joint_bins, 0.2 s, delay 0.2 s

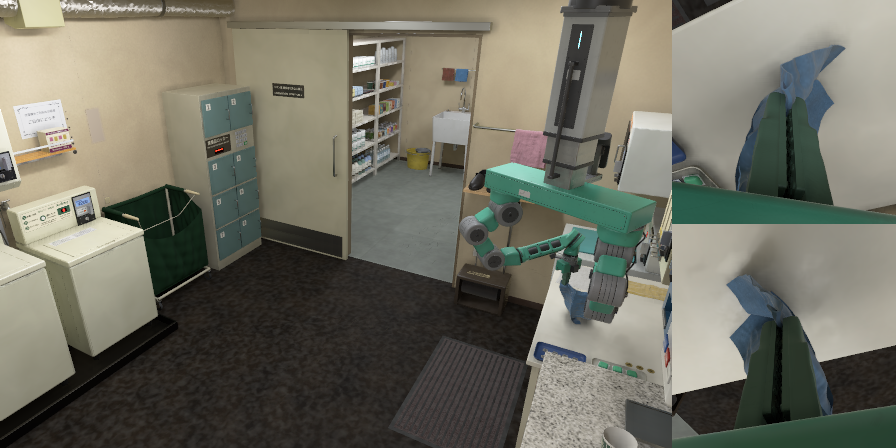R joints -26 -52 75 85 128 138 41, 306 -87 178, 0 0 -100, -92 -39 0, 2. L joints -32 -54 76 85 130 135 61, 290 53 178, 2 -1 -100, 98 -20 2, 2. Torso joints 471. Base. Camera -1705 -918 1359, 52 75 -40, 82 -57 0

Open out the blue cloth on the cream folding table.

136 118 135 134 122 135 114 11 118 127 125 139 116 144 153 0 126 128 128 128
